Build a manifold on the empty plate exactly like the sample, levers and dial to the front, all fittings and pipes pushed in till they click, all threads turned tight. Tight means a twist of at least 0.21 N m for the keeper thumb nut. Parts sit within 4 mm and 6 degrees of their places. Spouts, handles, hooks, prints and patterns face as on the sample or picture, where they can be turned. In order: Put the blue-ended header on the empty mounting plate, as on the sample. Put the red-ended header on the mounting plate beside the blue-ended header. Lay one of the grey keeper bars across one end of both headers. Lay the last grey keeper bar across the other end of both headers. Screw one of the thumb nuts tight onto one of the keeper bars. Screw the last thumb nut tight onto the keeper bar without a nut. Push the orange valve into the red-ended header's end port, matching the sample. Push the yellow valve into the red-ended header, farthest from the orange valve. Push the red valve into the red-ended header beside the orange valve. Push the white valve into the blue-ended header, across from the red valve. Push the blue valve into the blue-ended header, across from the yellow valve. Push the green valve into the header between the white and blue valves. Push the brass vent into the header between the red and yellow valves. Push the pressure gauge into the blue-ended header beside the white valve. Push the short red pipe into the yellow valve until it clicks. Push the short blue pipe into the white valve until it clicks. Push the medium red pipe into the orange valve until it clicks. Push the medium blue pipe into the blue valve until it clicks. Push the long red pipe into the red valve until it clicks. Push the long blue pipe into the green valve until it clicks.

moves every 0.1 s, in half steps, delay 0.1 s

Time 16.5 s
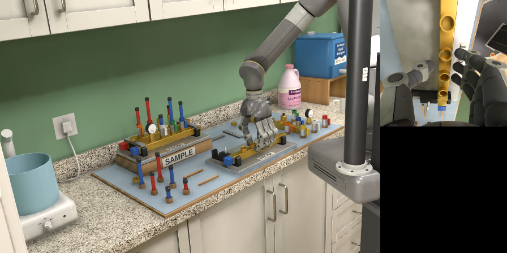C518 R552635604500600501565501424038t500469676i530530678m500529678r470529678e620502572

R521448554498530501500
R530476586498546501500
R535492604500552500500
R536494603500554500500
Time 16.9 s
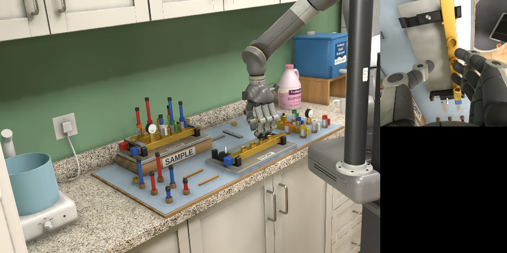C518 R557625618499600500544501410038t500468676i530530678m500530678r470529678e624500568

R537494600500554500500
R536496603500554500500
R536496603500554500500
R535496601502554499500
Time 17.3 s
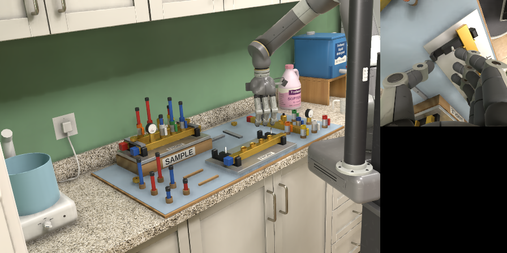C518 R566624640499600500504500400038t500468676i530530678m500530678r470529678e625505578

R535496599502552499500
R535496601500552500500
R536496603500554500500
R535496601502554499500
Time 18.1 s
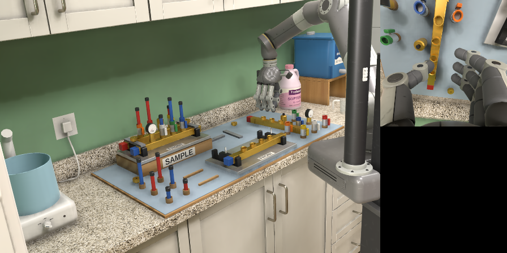C518 R581624683500600499431499428038t500468676i530530678m500530678r470529678e623521599

R508552525503512501500
R504534507502504499500
R500516500
hold
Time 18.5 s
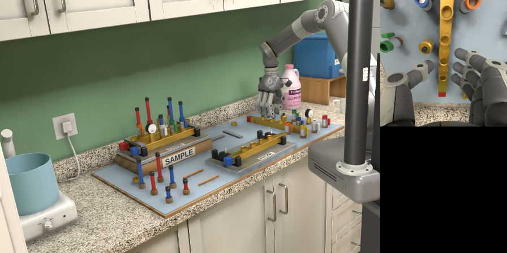C518 R583634689500600500424500435038t500468676i530530678m500530678r470529678e622528606

hold
hold
hold
R499510498
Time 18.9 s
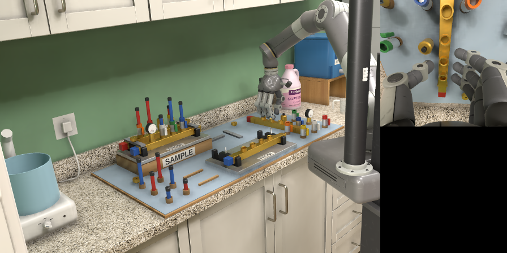C518 R583634689500600500424500435038t500468676i530530678m500530678r470529678e622528606

R498522496
R498540496
R497548499
R500542500
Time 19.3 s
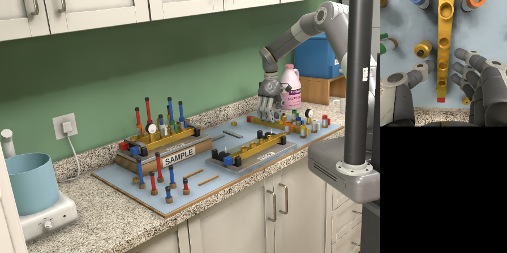C518 R583639688500600500425500434038t500468676i530530678m500530678r470529678e622530607

R500526500
R500512500
hold
R500500500
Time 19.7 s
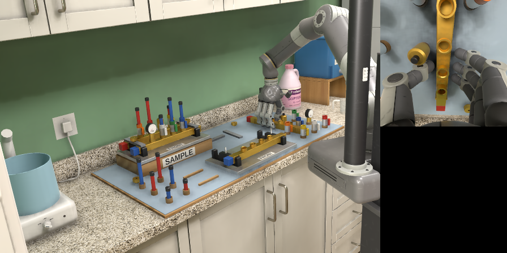C518 R582645688500600500425500434038t500468676i530530678m500530678r470529678e622532609

hold
Rt500504500i500495500m500495500r500496500
Rt500511500i500487500m500488500r500489500
Rt500511500m500488500r500489500
Rt500505500i500499499m500499499r500498500
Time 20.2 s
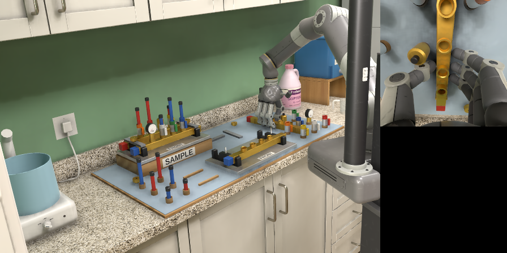C518 R582645688500600500424500434025t500474676i530522679m500523678r470523678e622532609

Rt500508497i500497498m500497498r500498499
Rt500520491i500490496m500490496r500492496
Rt500530485i500483494m500483494r500484494
hold
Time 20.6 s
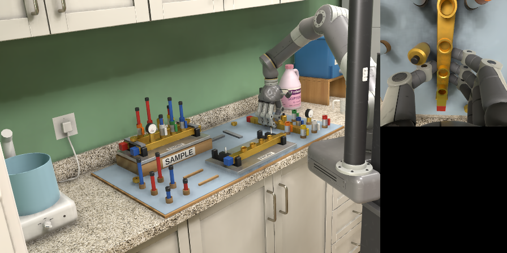C518 R583645688500600500424500434021t500477675i530521678m500521677r470521677e622532609

R499496498t500530485i500483494m500483494r500484494
R499486498t500530486
R499470498
R500444500
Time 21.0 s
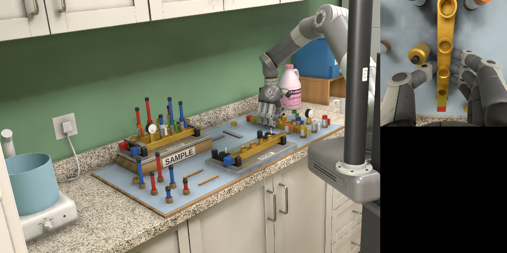C518 R582644688500600500425500434020t500478675i530520678m500520678r470521677e622532609

R500418500
R498404496
R494408488500494500500
R476434461497476499500
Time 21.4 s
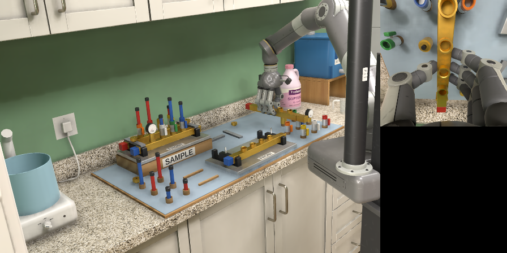C518 R582628688500600501425500434020t500478675i530521678m500521678r470521677e622526604

R459460433497458499500
R447482417499448498500
R444492412498446496500
R443498410498446496500
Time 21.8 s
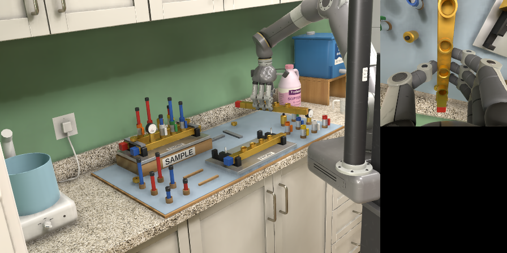C518 R574621675500600500445500416020t500478675i530520678m500521678r470521677e622518596

R444498412499446498500
R445496409499446498500
R445494409499446498500
R444496412498446496500
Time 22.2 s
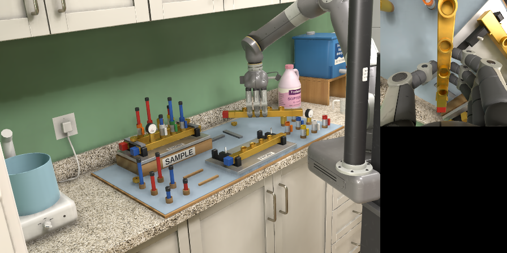C518 R560621653502600500489501401020t500478675i530521678m500521678r470521677e620512588

R444496412498446496500
R446498411499446498500
R446496411499446498500
R446496411501446497500
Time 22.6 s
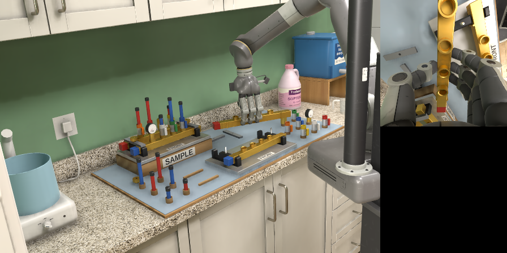C518 R548622634503600501530500405020t500478675i530521678m500521678r470521677e617508582

R446500415501448497500
R457516428499458498500
R469534448500470500500
R485536474500484500500
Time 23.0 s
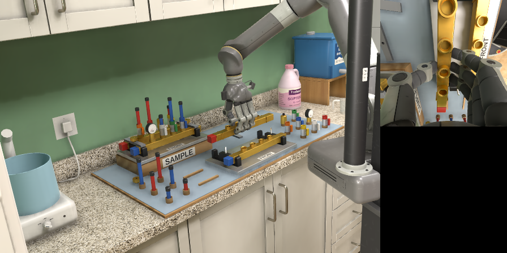C518 R538623618504600503560500420020t500478675i530520678m500521678r470521677e613507579

R495526491
R501512497
hold
hold
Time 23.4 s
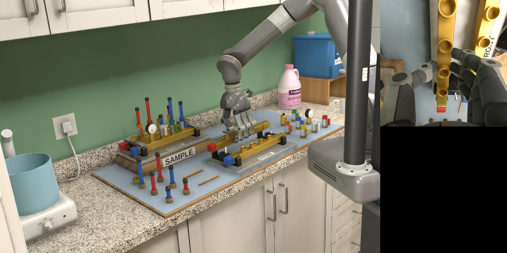C518 R536631615503600503565500424020t500478675i530521678m500521678r470521677e611509581

Rt500529486i500482493
R501494502
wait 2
R503494501
hold
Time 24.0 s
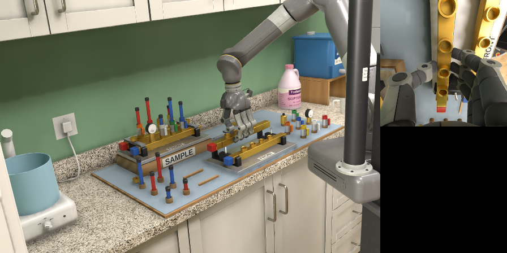C518 R536630615503600503565500424020t500478675i530520678m500521678r470521677e611509581

R500494500502500499500
hold
hold
R502504499494498496500
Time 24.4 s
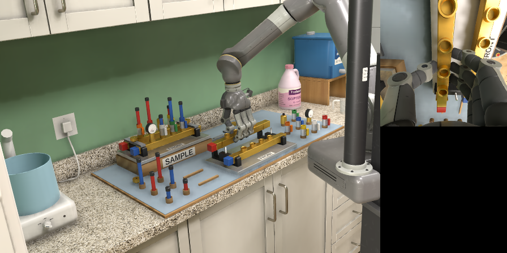C518 R536630615503600503565500424020t500478675i530520678m500521678r470521677e611509581

R502516499489498492500
R501528502492500493500
R500532500
R501526497500500500500
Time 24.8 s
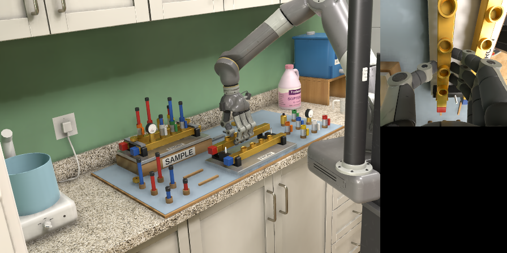C518 R536633615506600498566494425020t500478675i530520678m500521678r470521677e609512586

R501516497
R502506499
hold
hold
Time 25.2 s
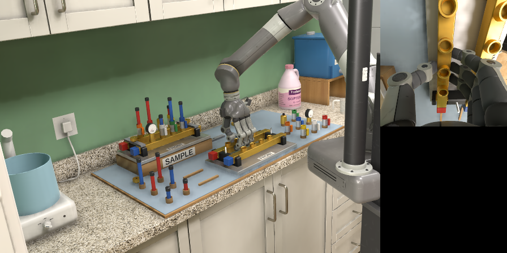C518 R536639615507600497566494425020t500478675i530521678m500521678r470521677e608514588

hold
R500500500500500500500t500515494i500490496m500491497r500492497
Rt500499500i500499500m500499500r500499500
Rt500498500i500501500m500501500r500501500
Rt500497500i500503500m500502500r500502500
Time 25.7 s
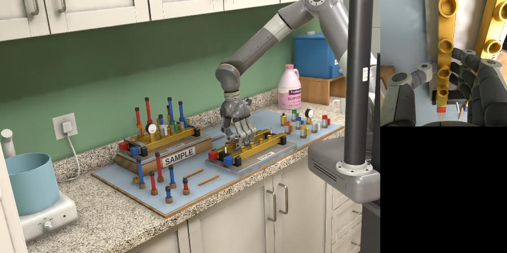C518 R536639615506600497565494425020t500477675i530521678m500521678r470521677e608514588

Rt500497500i500504500m500504500r500503500
Rt500497500r500503500
Rt500499500
Rt500498500i500503499m500502499r500502500
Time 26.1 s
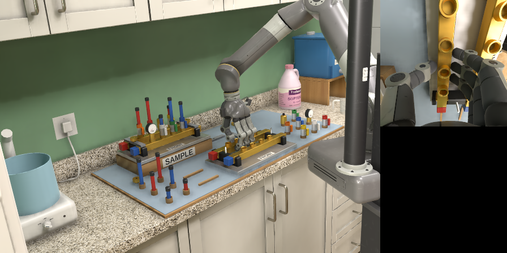C518 R536639615506600497566494425029t500473675i530525679m500525678r470525678e608514588

R502494499t500498501m500502500
R502484499r500502500
R501468502
R499450507t500499500
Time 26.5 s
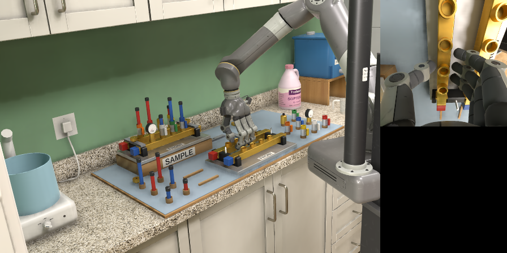C518 R536637615506600497565494425033t500471676i530528678m500527678r470527678e608514587

R500452513
R502472521
R501492520
R501500511
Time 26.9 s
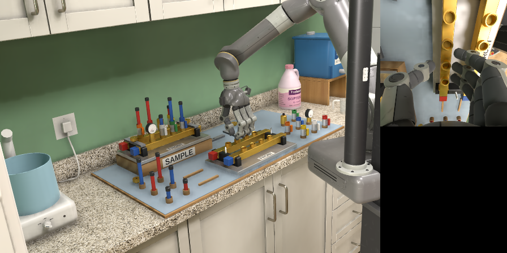C518 R536629618506600497566494425033t500471676i530528678m500527678r470527678e611511585

hold
hold
hold
hold
R499502498
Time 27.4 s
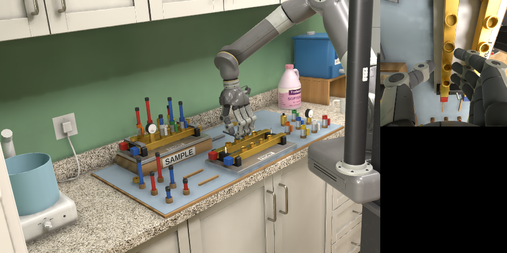C518 R536629619506600497565494425033t500471676i530528678m500527678r470528678e610512585

hold
hold
hold
Rt500499500i500500501r500501501
Rt500491504i500514504m500509503r500515504
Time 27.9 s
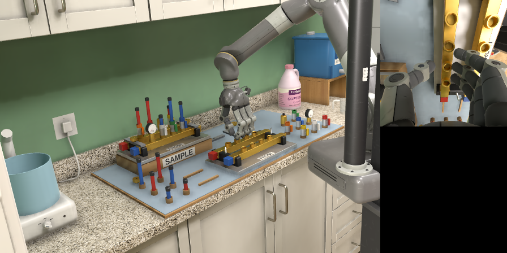C518 R536629619506600497566494425033t500471676i530528678m500527678r470528678e610512586

Rt500470507i500544504m500530506r500544504
Rt500451504i500576490m500549503r500576490
Rt500447497i500578477m500552497r500578477
Rm500535494
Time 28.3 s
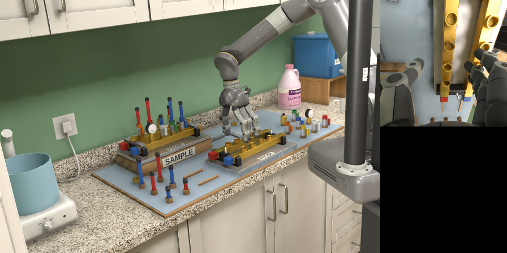C518 R536629619506600497565494425086t500446683i530570682m500555684r470570682e610512585

Rt500479494i500523485m500517495r500523485
Ri500509492r500509493
hold
R500498500t500502499m500497500
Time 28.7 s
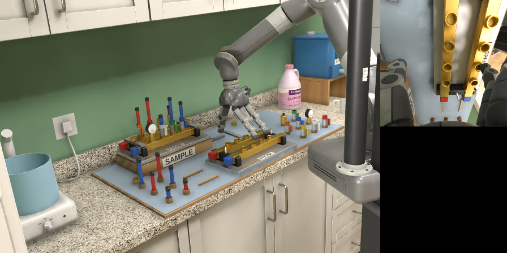C518 R536629619506600497565494425152t500409677i530621660m500590678r470623658e610512585

R500488500500504500500t500510499m500489500
R500478504500512500500t500510499m500489499
R502480513500536500500t500510499m500490499
R502490521500558500500t500508499m500490499
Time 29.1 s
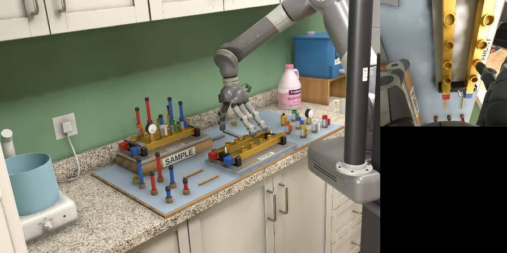C518 R536626620506600497560494420137t500418676i530621660m500579678r470624658e611511584

R499496525500568500500t500507500m500488500
R501498524501572502500t500506500m500488500
R501500524501572502500t500507500m500487500
R502500526501572502500t500507500m500488500
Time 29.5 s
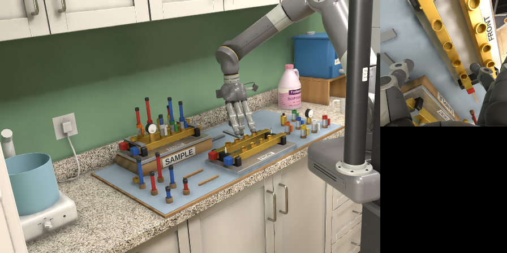C518 R536625625503600495511494401115t500427676i530621660m500565678r470624658e610511584

R502502526501570502500t500508499m500488500
R502500526500570500500t500508499m500488500
R501500524502572499500t500509499m500488495
R501502524502572499500t500509500m500488490
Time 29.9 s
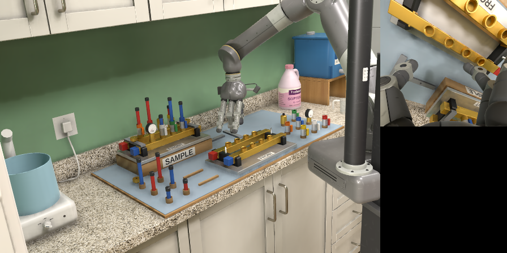C518 R537625630500600494464494407094t500434676i530621660m500552678r470624658e608511584

R501500524503570501500t500510500m500486483
R502500526501570502500t500510500m500488487
R502500526500572500500t500510500m500489493
R501500524502572499500t500512493m500492498
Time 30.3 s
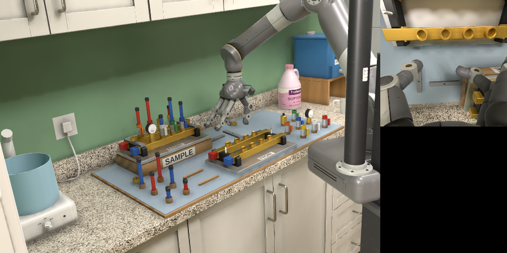C518 R537626636497600496416495446063t500446676i530621660m500533661r470624658e607511583

R500500522502572499500t500512488
R501500524502570499500t500512484
R502502526500570500500t500512488
R501502524500572500500t500509493
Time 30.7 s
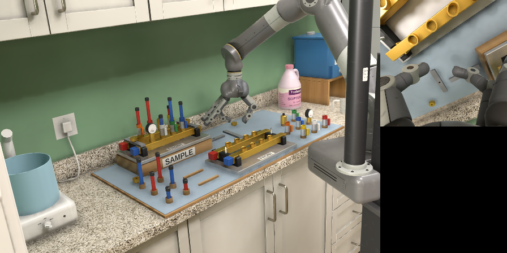C518 R537626642496600498400496498041t500462662i530621660m500526660r470624658e604512582

R501500524500572500500t500507498
R501500524502572499500t500505500
R501502524499572498500t500498503i500502498m500492497r500499500
R501502524499570498500t500502500i500505496m500499500r500501499
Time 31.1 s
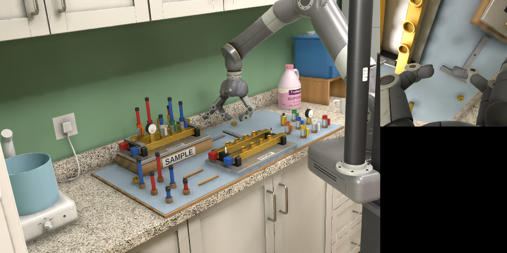C518 R537626647496600500414497551032t500470658i530621660m500526660r470623658e600513582

R500500527500570500500r500503497
R499500525500572500500t500503499i500504496
R501500524499572498500i500501499
R501502524499570498500m500501500
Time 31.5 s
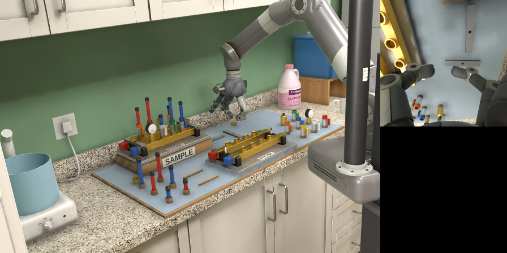C518 R537626653498600501454498589030t500471658i530625657m500525660r470622659e596515582

R501500524500570500500
R502500526500572500500
R501502524500572500500
R500502527500572500500
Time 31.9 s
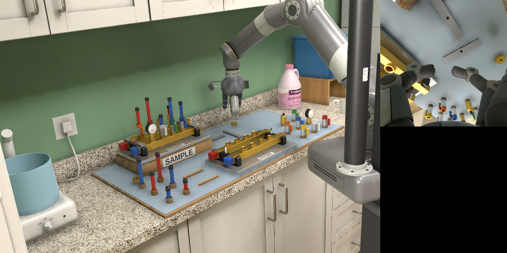C518 R537626658499600501507499600030t500472658i530625657m500525660r470622659e591518583

R499502525500572500500
R501506524497570499500
R499520525498570501500
R501538524500568500500
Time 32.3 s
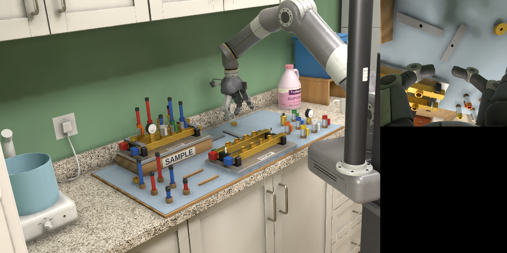C518 R537628664500600500558500581030t500472658i530625657m500525660r470622659e586522585

R501558520500554500500
R500572513500536500500
R502562508500520500500
R501538502
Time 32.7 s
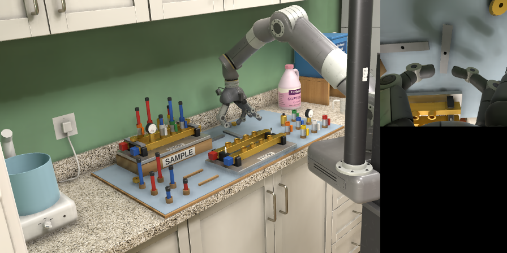C518 R537641668500600499583500555030t500472658i530625657m500525660r470622659e581529589

R502516499
hold
hold
hold
hold
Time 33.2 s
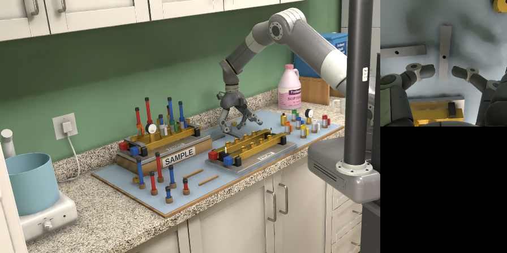C518 R538644668500600500584500554030t500472658i530625657m500525660r470622659e580531590

R500508500
R498516501
R500522500
R500524500
R502520499
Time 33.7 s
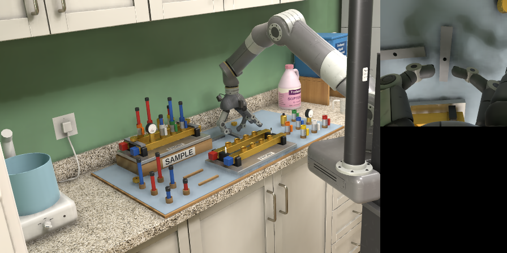C518 R537647668500600500584500554030t500472658i530625657m500525660r470622659e579532591

R501514502
hold
hold
hold
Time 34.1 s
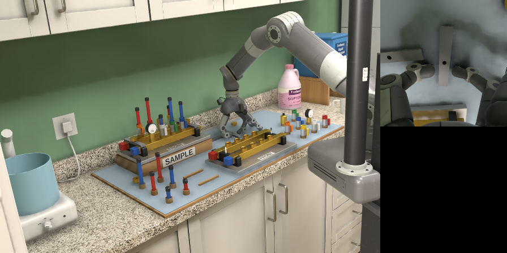C518 R537651668500600500584500554030t500472658i530625657m500525660r470622659e578534592

Rt500504500m500496500r500502498
Rt500505500m500495500
Rt500505500m500495500
Rt500504500m500495500r500503497
Rt500503500m500495500
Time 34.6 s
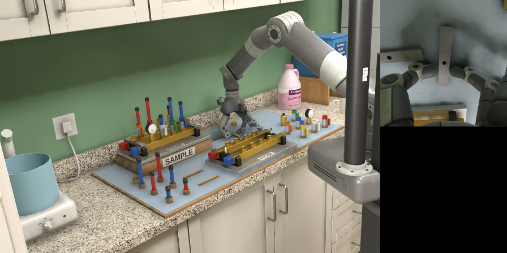C518 R537650668500600500584500554023t500475658i530625657m500522660r470621660e578534592

Rt500503500m500495500
Rt500504500m500495500
Rt500502498i500499501m500494497r500503497
Rt500510493i500495504m500483489r500500499
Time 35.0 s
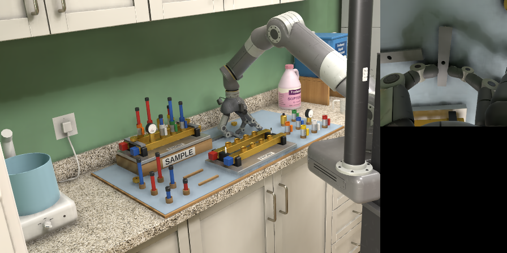C518 R537650668500600500584500554015t500478659i530625657m500517661r470621661e578534592

Rt500516489i500493506m500473481r500497503
Rt500517489i500493506r500494505
R499492498t500518490i500492506m500472482r500493505
R499482498i500492506m500471481r500492506
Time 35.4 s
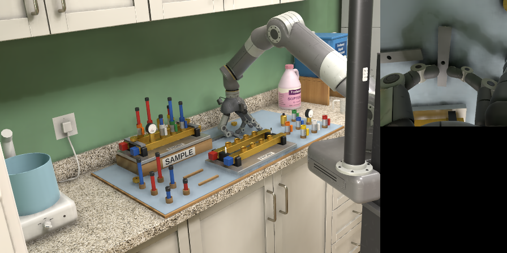C518 R538650668500600500584500554013t500480657i530619662m500516659r470619662e578534592

R499472498t500519489i500492506m500470480r500493505
R504462498i500492505m500469478r500493504
R511446490500498500500t500520488i500492505
R520434478i500494504r500495503
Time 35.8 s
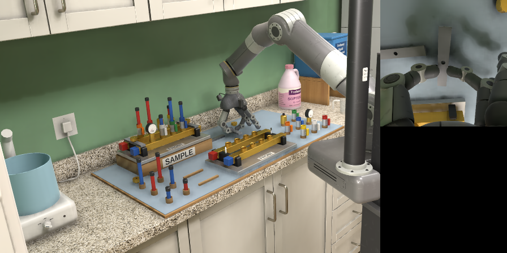C518 R538645668500600500584500554012t500480658i530610669m500516660r470609669e579531590

R539438458500496500500i500493504r500493504
R556452442500494500500
R565464433500492500500i500498501
R568472430499492498500t500519488i500498501r500497501
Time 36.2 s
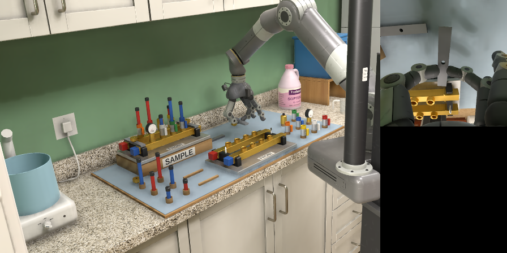C518 R546632659499600501582500557012t500480658i530601674m500516661r470601674e587518581

R569476429499492498500
R569476429497492499500r500497501
R571476428497492499500r500496501
R570480431499494498500
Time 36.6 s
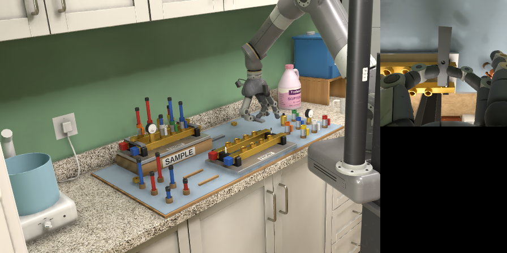C518 R560626644499600501579500562012t500480658i530599675m500516660r470598675e599506568

R558500442499494498500
R544524455
R524532477497498499500
R507528492
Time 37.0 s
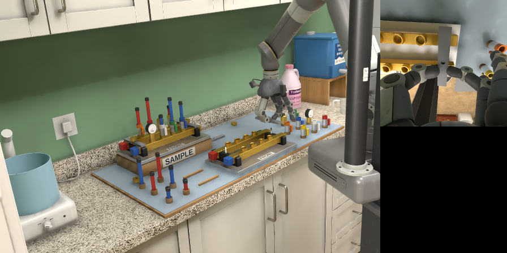C518 R573626631499600501576500565012t500480658i530599675m500516660r470594676e608499558

R502516499
hold
hold
hold
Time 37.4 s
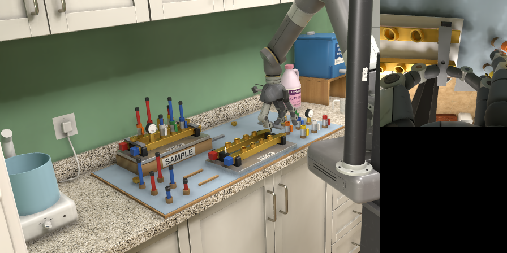C518 R574630630499600500576501565012t500480658i530599675m500516660r470594676e607500559

R499504503499498498500
R500510504
R502514504
R501514502
